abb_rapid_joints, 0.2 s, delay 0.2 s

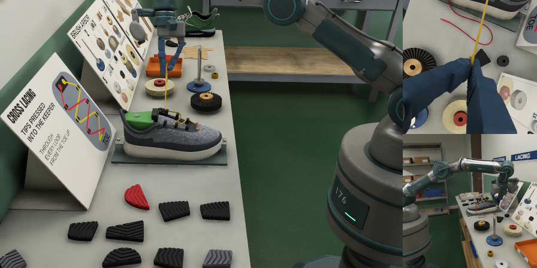R joints 48 57 41 21 95 58, 558 -451 996, 12 39 -91, 96 -28 0, 0. Torso joints 118. Base. Camera 849 650 1502, -29 -79 -54, -94 34 2
MoveAbsJ [47.8,56.6,40.9,20.7,95.1,58.0], vmax, fine, tool0;
g_MoveTo 0.1;
Set_torso [118.4];
Set_base [0.0,0.0,0.0];

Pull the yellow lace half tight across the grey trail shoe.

MoveAbsJ [48.7,58.7,36.5,21.5,98.1,58.1], vmax, fine, tool0;
g_MoveTo 0.0;
